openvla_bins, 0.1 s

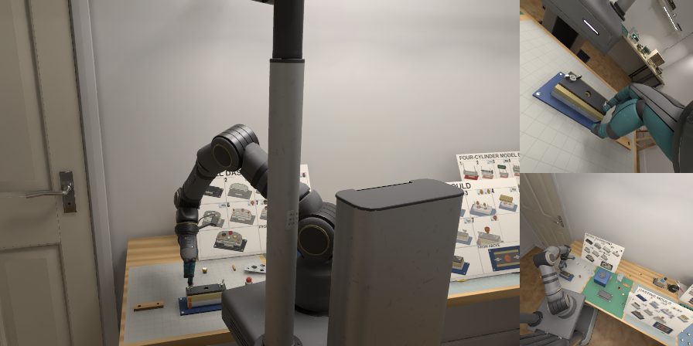R -186 284 1135, -2 96 28, 8 28 -96, 18, tips 13 19 105, 12 62 105, 5 36 62. Base. Camera 1472, 1 -96 -27

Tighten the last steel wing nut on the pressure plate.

131 129 125 128 128 128 46 128 128 128 128 128 128 128 128 128 128 128 128
